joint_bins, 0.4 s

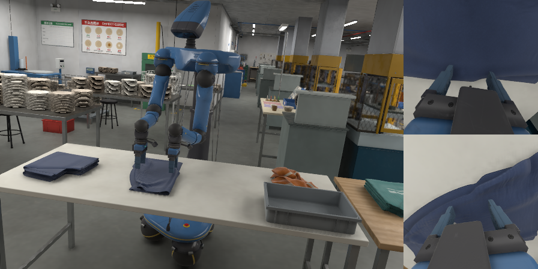R joints -42 43 49 0 -93 95, 520 181 41, 0 -1 -100, -79 -61 0, 80. L joints 20 0 114 0 -115 -72, 400 332 40, 0 0 -100, -79 -61 0, 80. Torso joints 665. Base. Camera 1501 1622 687, -69 -68 -25, -71 70 8

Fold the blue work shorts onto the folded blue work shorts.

128 125 127 128 132 126 216 126 125 125 128 134 130 218 128 128 128 128
